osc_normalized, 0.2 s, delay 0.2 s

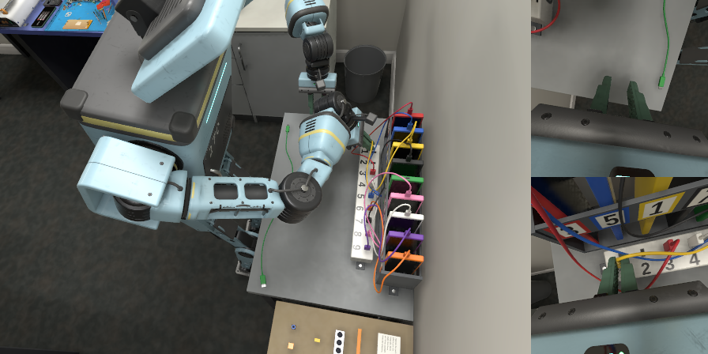R 477 140 74, 57 0 -82, 0 -100 0, 6. L 303 246 94, 1 -34 -94, -100 -1 -1, 26. Base. Camera 430 -486 1025, -23 44 -87, 97 20 -16

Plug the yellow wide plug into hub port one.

[0.006, -0.002, -0.020, 0.000, 0.000, 0.000, 1.00, 0.000, 0.000, 0.000, 0.000, 0.000, 0.000, 0.52, 0.000, 0.000, 0.000]
